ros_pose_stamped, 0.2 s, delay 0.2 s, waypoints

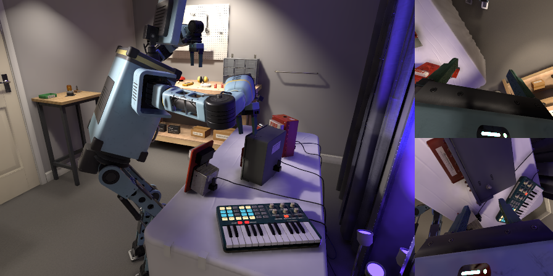R 399 -411 244, 2 -24 -97, 29 -93 24, 65. L 426 188 478, 0 0 -100, 0 100 0, 110. Base. Camera -215 -1237 597, 42 83 -36, 89 -45 1
right_pose: {position: {x: 0.3994, y: -0.4109, z: 0.2443}, orientation: {x: 0.982, y: 0.148, z: -0.007, w: 0.121}}
right_gripper: {position: 0.0648}
left_pose: {position: {x: 0.4257, y: 0.1880, z: 0.4781}, orientation: {x: -0.001, y: -1.000, z: 0.002, w: 0.000}}
left_gripper: {position: 0.1100}
base: {forward: 0.0000, left: 0.0000, turn_left: 0.000}

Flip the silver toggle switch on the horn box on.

right_pose: {position: {x: 0.4298, y: -0.4083, z: 0.2583}, orientation: {x: 0.965, y: 0.220, z: 0.031, w: 0.139}}
left_pose: {position: {x: 0.4269, y: 0.1883, z: 0.4784}, orientation: {x: -0.001, y: -1.000, z: 0.001, w: 0.001}}
base: {forward: 0.0005, left: 0.0004, turn_left: 0.000}
